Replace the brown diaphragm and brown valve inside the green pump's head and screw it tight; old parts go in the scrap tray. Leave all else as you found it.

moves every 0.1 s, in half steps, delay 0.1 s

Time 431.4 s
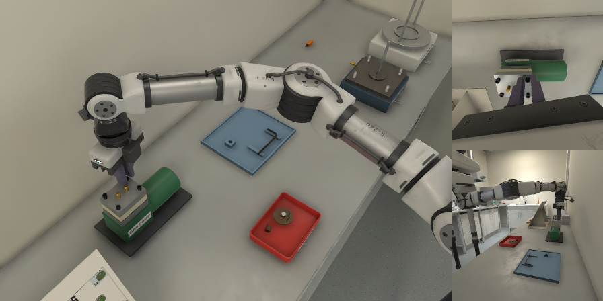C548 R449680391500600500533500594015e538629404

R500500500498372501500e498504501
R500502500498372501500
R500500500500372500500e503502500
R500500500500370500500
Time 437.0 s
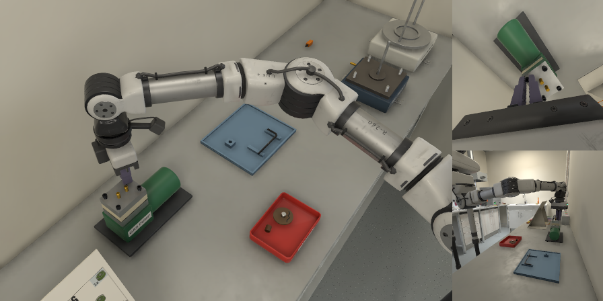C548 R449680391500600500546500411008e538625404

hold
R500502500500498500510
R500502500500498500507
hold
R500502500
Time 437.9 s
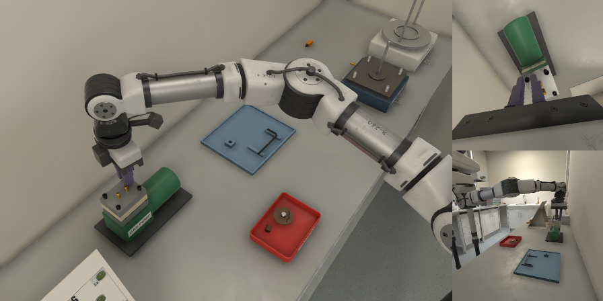C548 R449681391500600499571500430015e538626404

R500500500500372500500
R500498500500370500500
R500500500498370501500e496508501
R500502500498370501500
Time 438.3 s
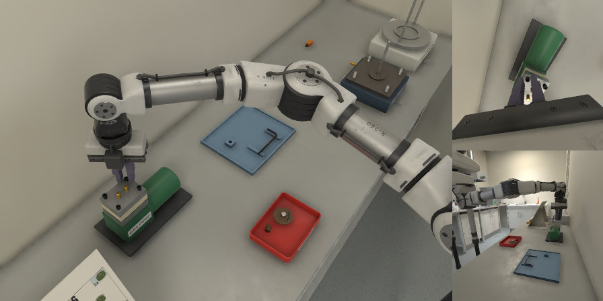C548 R449680391500600500599500512015e538627404

R500500500498372501500e498504501
R500500500499372498500
R500500500500372500500e500504500
R500502500498370501500
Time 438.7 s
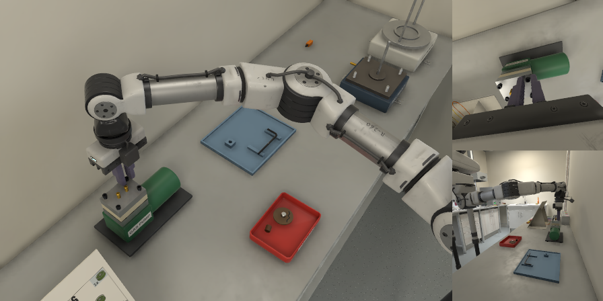C548 R449680391500600500553500585015e538629405

R500500500498370501500e501502502
R500500500500372500500
R500500500500372500500e499500498
R500500500499370498500
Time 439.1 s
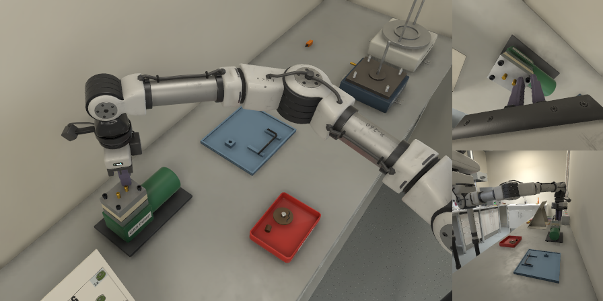C548 R449681391500600500468500595015e538630405

R500500500497370500500
R500500500498372501500e498504501
R500500500498372501500
R500498500498372501500e500498500
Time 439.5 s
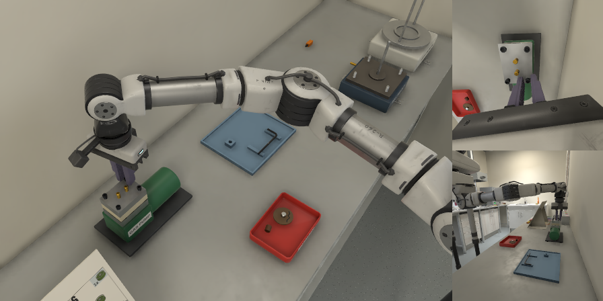C548 R449681391500600500406500534015e538631405

R500500500498370501500
R498500501498370501500
R500500500500372500500e499502498
R500502500500372500500
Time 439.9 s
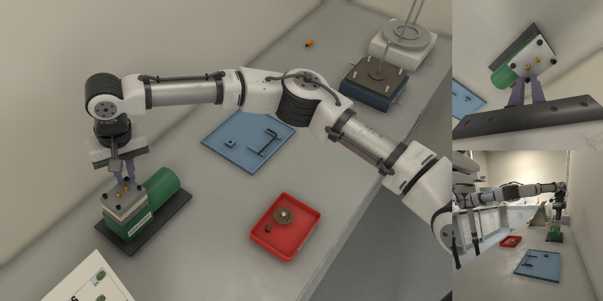C548 R449680391500600499415500448015e538632405

R500500500498370501500e504498502
R500500500498370501500
R500500500498398501500
R502500499500446500500
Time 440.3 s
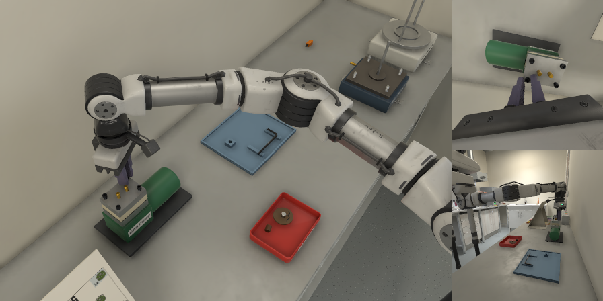C548 R449680391500600500487500401015e538632405

R500500500
R500500500500498500500
hold
hold
R500500500500500500485
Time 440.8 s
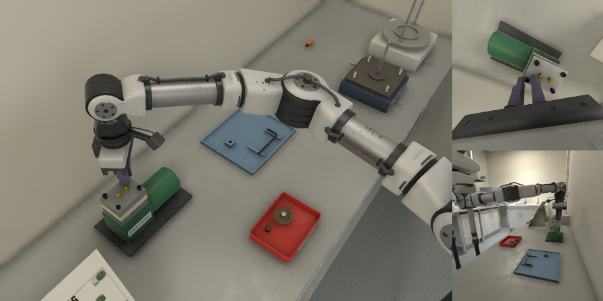C548 R449681391500600500501500400015e538633405

hold
hold
hold
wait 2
R500500500500508500500
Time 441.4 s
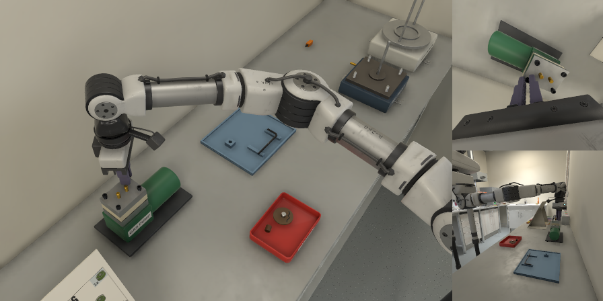C548 R449681391500600500501500400009e538633405

R500500500500550500500e500494500
R500500500502596499500
R499500498502624499500e497496497
R499500498502628499500
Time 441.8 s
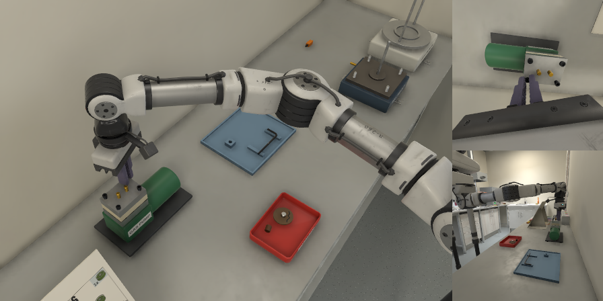C548 R449681391500600500459500409009e538632405

R499500498502628499500e500492497
R499500498502628499500
R500500500503630500500e500490500
R499500498503630500500
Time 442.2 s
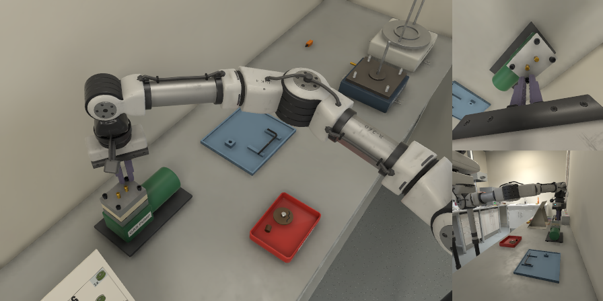C548 R449681391500600500403500475009e538632405

R499500498500630500500
R499500498500628500500e503496500
R499500498500628500500
R499500498502628499500e504492499
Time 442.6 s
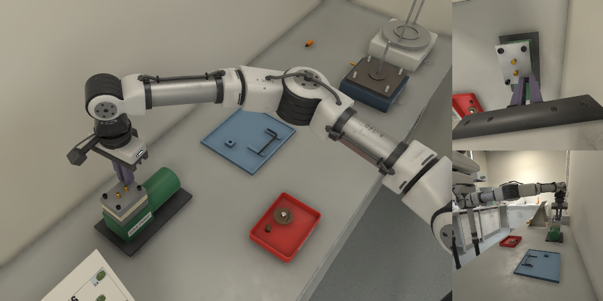C548 R449681391500600500420500560009e538631405

R499500498502630499500
R499500498502630499500e502494499
R499500498503628500500
R499500498503628500500e502488499
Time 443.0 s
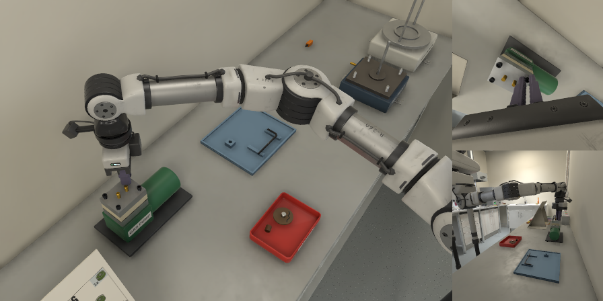C548 R449681391500600499497501600009e538630405

R499500498501628502500
R499500498500630500500
R499500498500630500500e503494500
R499500498502630499500
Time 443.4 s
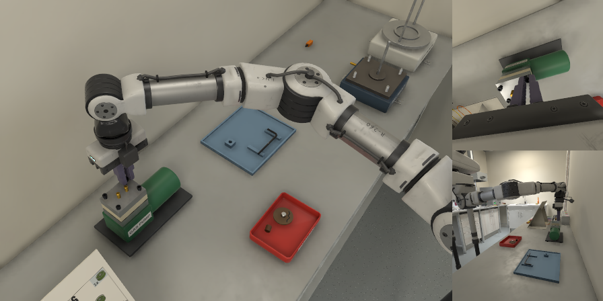C548 R449681391500600500576500565009e538629405

R500500500502628499500
R500500500502628499500e502492499
R500500500501628502500
R499500498503630500500e500488497
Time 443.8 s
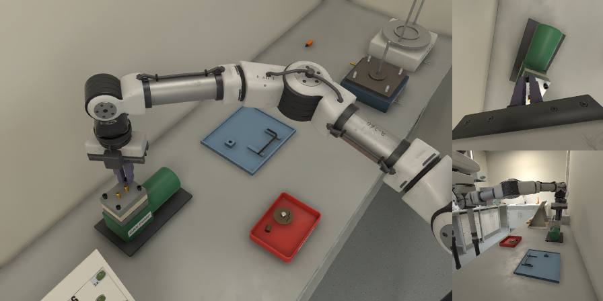C548 R449681391500600499598500482009e538628404

R499500498502630499500
R499500498502620499500e502488496
R500500500500578500500
R500500500500534500500
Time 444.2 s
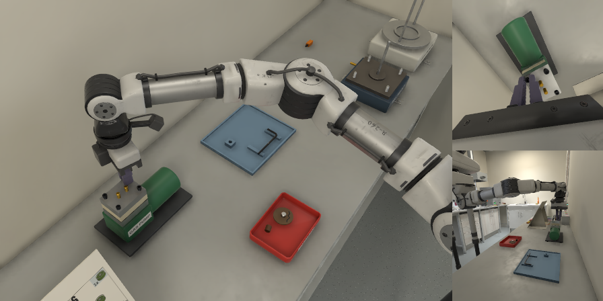C548 R449681391500600500551500414009e538626404

hold
hold
R500500500500500500510
R500500500500500500506
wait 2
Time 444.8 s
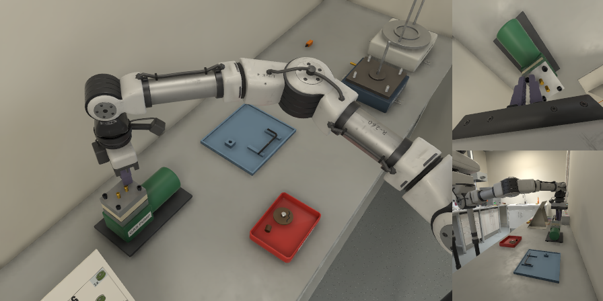C548 R449681391500600500545499411009e538625404

hold
hold
R500500500500490500500
R500500500500450500500
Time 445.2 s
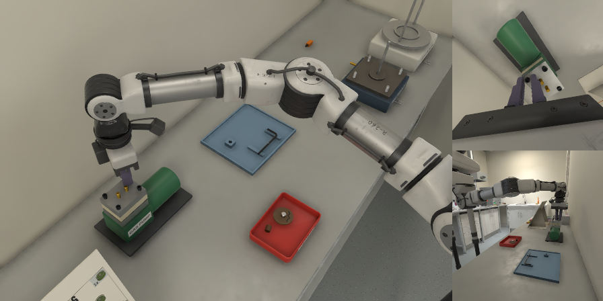C548 R449681391500600500546499411015e538625404

R500500500498404501500e503506503
R500500500498378501500
R500498500498372501500e498506501
R500500500500372500500
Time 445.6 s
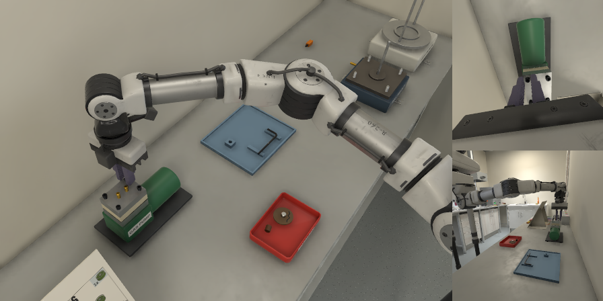C548 R449681391500600500590500457015e538626404

R500500500498370501500e498506501
R500500500498370501500
R500500500500372500500e500504500
R500500500500372500500
